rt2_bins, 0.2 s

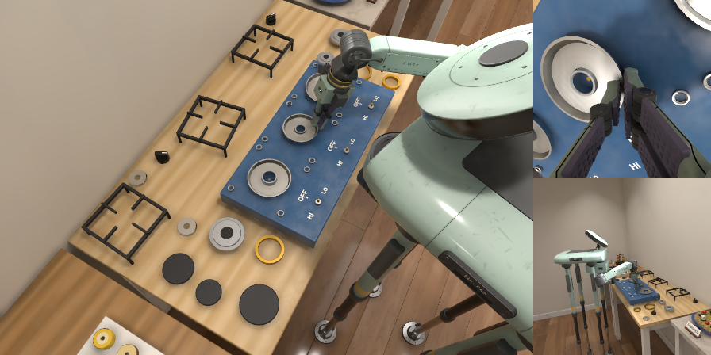R 498 -42 92, 10 26 -96, -35 -89 -28, 3. Base. Camera 59 518 983, 38 -32 -87, -65 -76 0

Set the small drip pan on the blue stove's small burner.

0 128 128 125 128 128 128 255 128 128 128
